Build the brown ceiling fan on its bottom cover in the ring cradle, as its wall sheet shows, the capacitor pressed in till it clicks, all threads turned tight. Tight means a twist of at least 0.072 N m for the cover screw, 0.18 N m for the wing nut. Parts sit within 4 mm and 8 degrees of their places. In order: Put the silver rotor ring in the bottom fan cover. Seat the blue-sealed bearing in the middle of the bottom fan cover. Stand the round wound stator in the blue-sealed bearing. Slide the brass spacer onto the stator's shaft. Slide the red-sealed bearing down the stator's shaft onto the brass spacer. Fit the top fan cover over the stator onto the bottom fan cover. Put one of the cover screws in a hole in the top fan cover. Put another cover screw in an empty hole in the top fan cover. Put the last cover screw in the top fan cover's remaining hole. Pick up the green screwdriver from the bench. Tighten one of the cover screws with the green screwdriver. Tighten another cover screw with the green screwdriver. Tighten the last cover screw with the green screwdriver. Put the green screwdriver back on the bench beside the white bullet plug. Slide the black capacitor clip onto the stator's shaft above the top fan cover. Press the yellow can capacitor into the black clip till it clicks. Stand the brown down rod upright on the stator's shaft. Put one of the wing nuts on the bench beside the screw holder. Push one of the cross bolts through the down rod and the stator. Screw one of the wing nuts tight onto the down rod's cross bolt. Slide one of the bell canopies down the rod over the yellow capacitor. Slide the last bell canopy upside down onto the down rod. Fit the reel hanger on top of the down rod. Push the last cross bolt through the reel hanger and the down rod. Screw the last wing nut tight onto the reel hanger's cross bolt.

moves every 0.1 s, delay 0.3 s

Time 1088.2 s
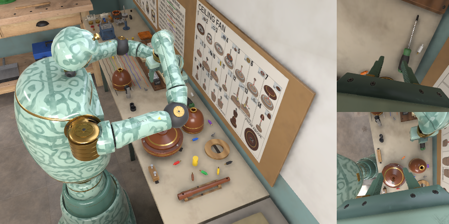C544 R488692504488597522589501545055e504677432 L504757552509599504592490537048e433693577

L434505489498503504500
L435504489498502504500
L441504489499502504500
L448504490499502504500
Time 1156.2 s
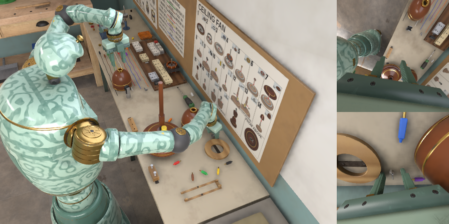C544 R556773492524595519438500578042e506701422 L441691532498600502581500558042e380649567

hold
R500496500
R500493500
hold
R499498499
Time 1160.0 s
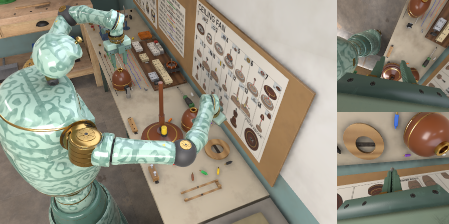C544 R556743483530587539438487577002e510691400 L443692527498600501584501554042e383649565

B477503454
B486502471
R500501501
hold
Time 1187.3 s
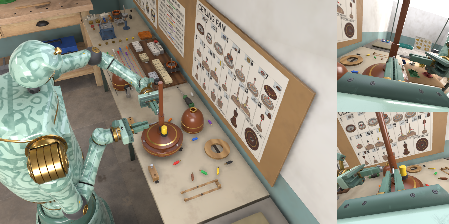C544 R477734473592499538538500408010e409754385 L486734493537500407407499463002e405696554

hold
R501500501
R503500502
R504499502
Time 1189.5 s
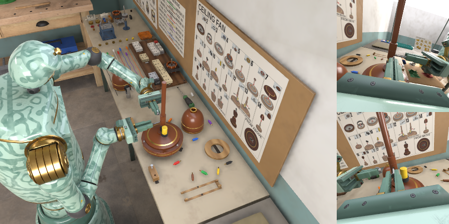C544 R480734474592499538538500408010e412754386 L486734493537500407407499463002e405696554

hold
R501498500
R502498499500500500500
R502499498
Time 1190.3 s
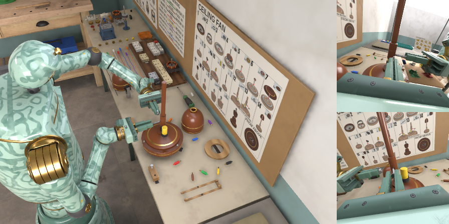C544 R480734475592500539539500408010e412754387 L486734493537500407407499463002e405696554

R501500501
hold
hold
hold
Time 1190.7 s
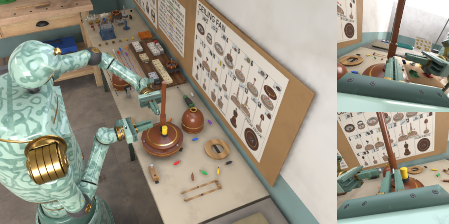C544 R480734474592499538538500408010e412754386 L486734493537500407407499463002e405696554

R502500500
R504500501
R506500502
R500500500
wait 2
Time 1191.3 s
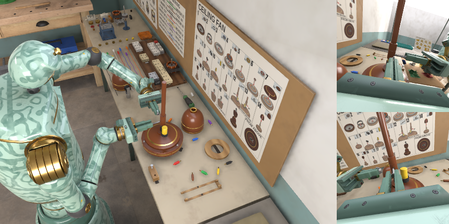C544 R480734475592500538538500408010e412754387 L486734493537500407407499463002e405696554

hold
hold
hold
R495500497
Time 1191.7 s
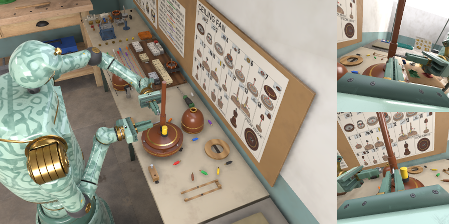C544 R480734475592500538538500408010e412754387 L486734493537500407407499463002e405696554

R489500495
R487499494
R489499495
hold
R498500499
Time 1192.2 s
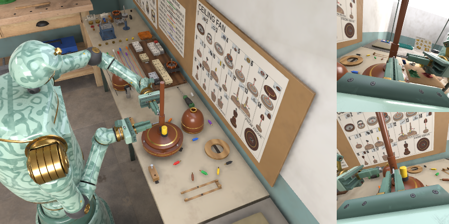C544 R478734474592500538538500408010e410754386 L486734493537500407407499463002e405696554

hold
hold
hold
hold
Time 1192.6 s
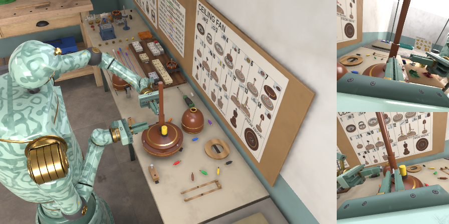C544 R475734472592500538538500408010e408754384 L486734493537500407407499463002e405696554

hold
R503498501
R506497502
R508497502
R507498502
R504499501
hold
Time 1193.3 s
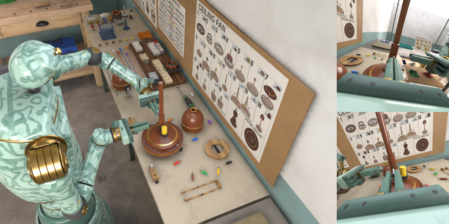C544 R477734473592500538538500408010e410754385 L486734493537500407407499463002e405696554

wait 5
R501500501
R503500501
R504499502
R505499502
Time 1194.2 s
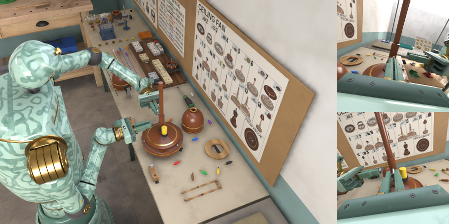C544 R479733473592500538538500408010e410754386 L486734493537500407407499463002e405696554

R505499502
R505500502
R504500502
R504499502
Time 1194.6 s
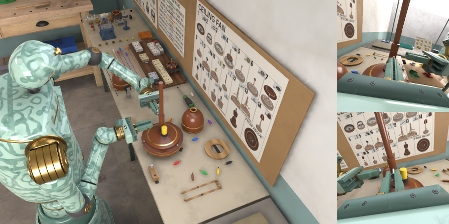C544 R480733474592500538538500408010e411754387 L486734493537500407407499463002e405696554

R505499502
R505500502
R505500501
R504499501
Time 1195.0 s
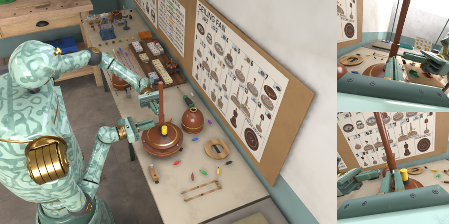C544 R482733475592500538538500408010e413754388 L486734493537500407407499463002e405696554

R505499502
R505500502
R505500502
R504499502
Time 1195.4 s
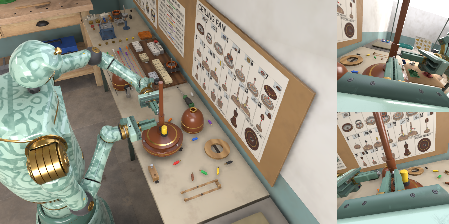C544 R485733476592500538538500408010e414753389 L486734493537500407407499463002e405696554

R504499502
R504499502
R504500501
hold
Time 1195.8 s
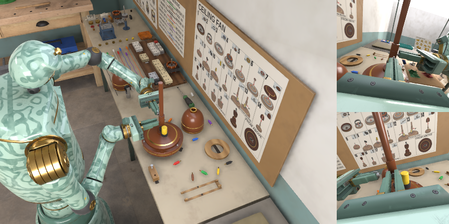C544 R487733477592500538538500408010e416753390 L486734493537500407407499463002e405696554

hold
hold
hold
R499500499500495500500
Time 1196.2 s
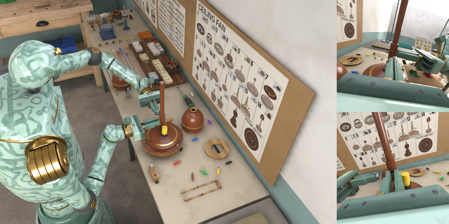C544 R488733477592500538538500408010e417753390 L486734493537500407407499463002e405696554

R498500498500489500500
R499500497501484500500
R501500498500481500500
R501500498500479500500
R501500498500478499500
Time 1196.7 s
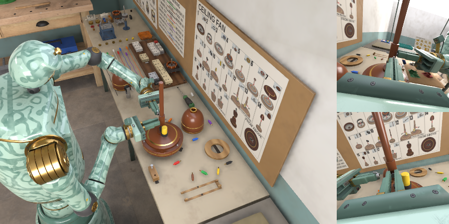C544 R488733477589500545545500411010e419753386 L486734493537500407407499463002e405696554

R501501499500478499500
R501501499500478500500
R500501499500478500500
R500501499500478500500
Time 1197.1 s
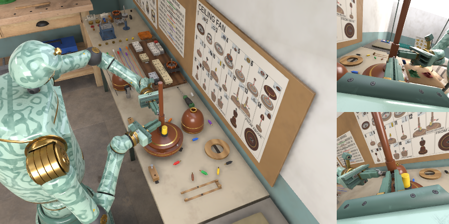C544 R489733476570499571571500430010e436748367 L486734493537500407407499463002e405696554

R501501499500478500500
R501502500499478500500
R501502500499478500500
R500502500499478500500
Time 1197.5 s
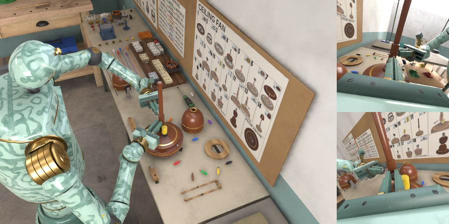C544 R490733475549498587587500451010e448741358 L486734493537500407407499463002e405696554

R500502500499478500500
R500503501499478500500
R501503501499478500500
R500503502499478499500
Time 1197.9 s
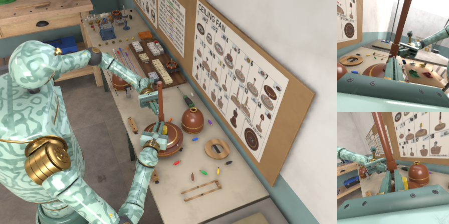C544 R491733475520498598598500480010e459730353 L486734493537500407407499463002e405696554

R500503502498479499500
R500503502498479500500
R499503502499482500500
R499503503499486499500
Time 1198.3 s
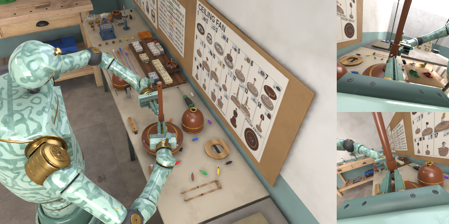C544 R492733475489498599599500511010e467723356 L486734493537500407407499463002e405696554

R498503503499489499500
R498503503499491499500
hold
hold
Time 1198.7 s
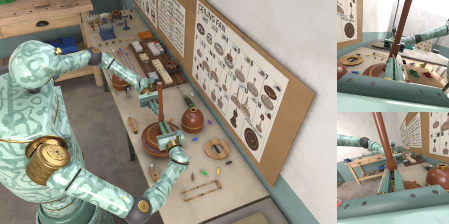C544 R493733475466498594594500534010e473718365 L486734493537500407407499463002e405696554

hold
hold
hold
R497502502
hold
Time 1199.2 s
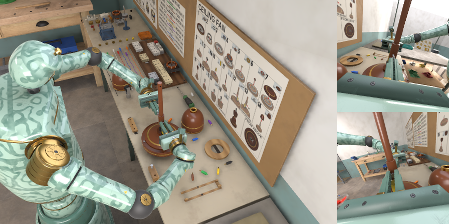C544 R493732475459498591591500541010e475717368 L486734493537500407407499463002e405696554

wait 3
L501500494
L502500488
L503500486
L503500489
hold
hold
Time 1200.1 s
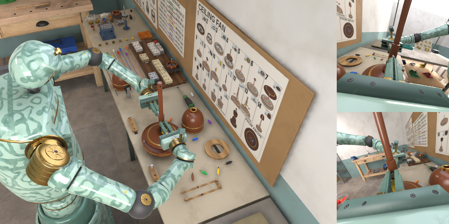C544 R493732475459498591591500541010e475717368 L486734491537500407407499463002e406697553

hold
hold
L500500498
L501500497
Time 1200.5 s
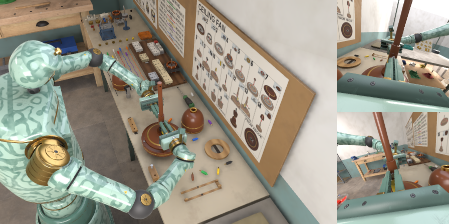C544 R493732475459498591591500541010e475717368 L487734488537500407407499463002e406697553

L501500496
L501500495
L501500495
L501500495
R499500500500500500500 L499500500
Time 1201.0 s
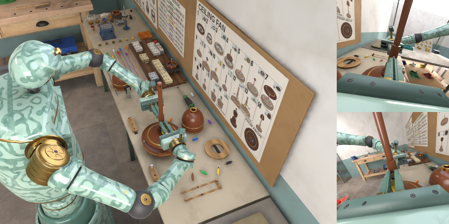C544 R493732475459498591591500541010e475717368 L488734487537500407407499463002e407697552

hold
hold
hold
hold
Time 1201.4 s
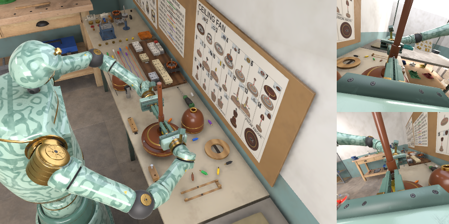C544 R493732474459498591591500541010e475717368 L488734487537500407407499463002e407698552

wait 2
L500499500
L500498499
L499499498
hold
L499500498
hold
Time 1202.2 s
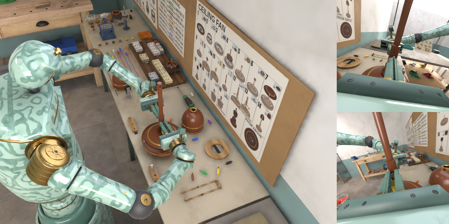C544 R493732475459498591591500541010e475717368 L488734487537500407407499463002e407697552

L500501498
L501501499
hold
L501500499
R499500501
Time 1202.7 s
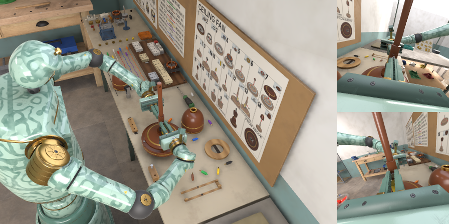C544 R493732474459498591591500541010e475717368 L488734487537500407407499463002e407698552

L501499499
L500499498
L499499498
hold
L500500498502500494500
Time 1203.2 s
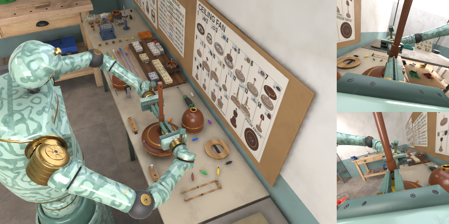C544 R493732475459498591591500541010e475717368 L488734487537500407407499463002e407698552

L500500498509500477500
L500500499515500462500
L500499498517500455500
L500499498515500461500
